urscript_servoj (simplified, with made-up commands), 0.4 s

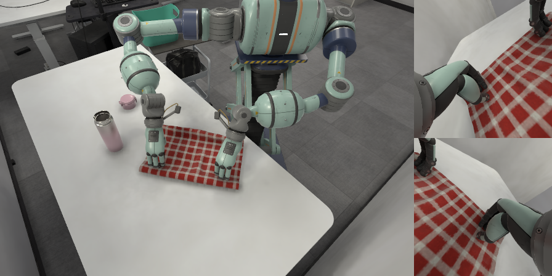R joints 97 93 -117 116 54 -40 43, 457 -463 18, 2 1 -100, 100 -5 2, 13, tips 15 33 125, 21 61 126, 4 60 125, -13 61 122. L joints 76 -12 -93 73 41 -70 68, 511 -246 19, 1 0 -100, -90 44 -1, 13, tips 16 -33 125, 21 -61 125, 4 -61 125, -12 -61 122. Torso joints 258. Camera 960 -335 740, -64 5 -77, 5 100 2
right: servoj([1.6869, 1.6203, -2.0340, 2.0290, 0.9495, -0.6905, 0.7562])
right: rq_move(221)
right: set_thumb([0.015, 0.033, 0.125])
right: set_index([0.021, 0.061, 0.126])
right: set_middle([0.004, 0.060, 0.125])
right: set_ring([-0.013, 0.061, 0.122])
left: servoj([1.3235, -0.2181, -1.6214, 1.2763, 0.7177, -1.2152, 1.1861])
left: rq_move(221)
left: set_thumb([0.016, -0.033, 0.125])
left: set_index([0.021, -0.061, 0.125])
left: set_middle([0.004, -0.061, 0.125])
left: set_ring([-0.012, -0.061, 0.122])
set_torso([0.258])

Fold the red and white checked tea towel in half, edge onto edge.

right: servoj([1.6812, 1.5647, -2.0220, 1.9606, 0.9884, -0.6755, 0.7372])
right: set_middle([0.004, 0.061, 0.126])
left: servoj([1.3233, -0.2469, -1.6064, 1.1742, 0.7362, -1.1688, 1.1231])
left: rq_move(220)
left: set_thumb([0.015, -0.033, 0.125])
left: set_index([0.021, -0.061, 0.126])
left: set_middle([0.005, -0.061, 0.125])
left: set_ring([-0.013, -0.062, 0.122])
